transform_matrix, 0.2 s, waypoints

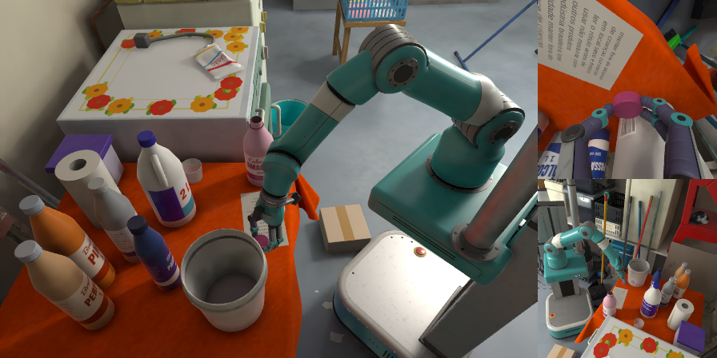R 285 442 765, 2 33 -94, -100 4 0, 30, tips 0 -23 122, 10 22 123, -10 22 123. Camera -68 696 1462, 52 -42 -74, -68 -74 -5
matrix: -0.036 -0.999 0.016 0.285 -0.944 0.040 0.328 0.442 -0.329 -0.003 -0.944 0.765; gripper: 0.030; thumb: 0.000 -0.023 0.122; index: 0.010 0.022 0.123; middle: -0.010 0.022 0.123

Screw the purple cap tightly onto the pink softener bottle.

matrix: -0.072 -0.997 0.020 0.306 -0.941 0.074 0.331 0.420 -0.331 0.005 -0.944 0.803; gripper: 0.015; thumb: 0.000 -0.009 0.117; index: 0.010 0.012 0.120; middle: -0.010 0.010 0.119
